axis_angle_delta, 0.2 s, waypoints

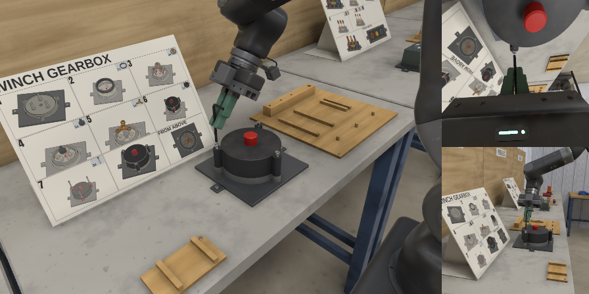R 520 35 128, 11 57 -82, -98 18 -1, 5. Camera 85 465 464, 59 -59 -55, -73 -68 -6

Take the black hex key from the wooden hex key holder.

position: 0.0 0.0 -0.4; gripper: 0.0
